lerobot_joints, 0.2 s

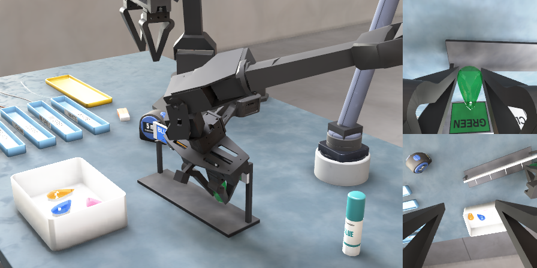R joints 51 13 68 -1 101 55, 322 -148 1052, 0 -3 -100, 7 100 -3, 66. L joints 52 34 75 24 79 -123, 290 46 862, -39 -16 -91, 21 -97 8, 28. Camera 691 732 1292, -44 -81 -38, -88 48 -1
{"right_j1.pos": 51.5, "right_j2.pos": 12.6, "right_j3.pos": 68.2, "right_j4.pos": -1.2, "right_j5.pos": 100.5, "right_j6.pos": 55.2, "right_grip.pos": 100, "left_j1.pos": 51.7, "left_j2.pos": 33.7, "left_j3.pos": 75.3, "left_j4.pos": 24.1, "left_j5.pos": 79.4, "left_j6.pos": -123.3, "left_grip.pos": 42}

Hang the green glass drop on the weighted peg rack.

{"right_j1.pos": 51.5, "right_j2.pos": 12.6, "right_j3.pos": 68.2, "right_j4.pos": -1.2, "right_j5.pos": 100.5, "right_j6.pos": 55.2, "right_grip.pos": 100, "left_j1.pos": 51.8, "left_j2.pos": 33.7, "left_j3.pos": 75.5, "left_j4.pos": 24.1, "left_j5.pos": 79.2, "left_j6.pos": -123.2, "left_grip.pos": 36}
